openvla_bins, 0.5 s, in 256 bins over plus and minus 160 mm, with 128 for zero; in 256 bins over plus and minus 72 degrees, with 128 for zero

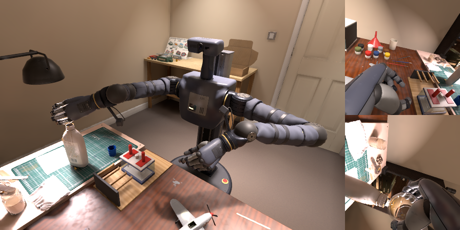R -402 5 713, -78 14 60, -52 38 -76, 57, tips 15 10 124, 21 81 125, 4 82 125, -12 80 122, -28 79 109. L 42 145 651, -75 31 59, 46 -39 80, 14, tips 15 -26 124, 15 -67 126, 6 -44 74, -10 -40 66, -22 -39 59. Base. Camera 593, 4 -88 -47

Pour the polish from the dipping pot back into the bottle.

129 128 127 131 126 132 111 128 128 128 128 128 128 128 128 128 128 128 128 128 128 128 128 128 128 128 128 128 37 128 128 128 128 128 128 128 128 128 128 128 128 128 128 128 128 128 128
